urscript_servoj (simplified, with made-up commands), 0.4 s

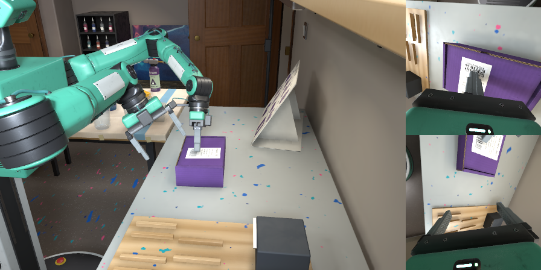R joints 108 31 -93 123 -104 86 -19, 526 -64 194, 49 3 -87, 80 37 47, 110. L joints 109 41 -116 102 118 -54 50, 588 128 86, 0 -43 -90, -3 90 -43, 0. Torso joints 575. Base. Camera 749 -879 598, -13 90 -41, 99 13 -2
right: servoj([1.8829, 0.5444, -1.6279, 2.1496, -1.8134, 1.5038, -0.3395])
right: rq_move(0)
left: servoj([1.8940, 0.7236, -2.0282, 1.7861, 2.0556, -0.9368, 0.8798])
left: rq_move(255)
set_torso([0.575])
set_base([0.000, 0.000, 0.0000])

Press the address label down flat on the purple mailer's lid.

right: servoj([1.8817, 0.5442, -1.6285, 2.1474, -1.8139, 1.5028, -0.3414])
left: servoj([1.8900, 0.7166, -2.0175, 1.7655, 2.0608, -0.9481, 0.8713])
left: rq_move(254)
set_base([0.000, 0.000, 0.0001])
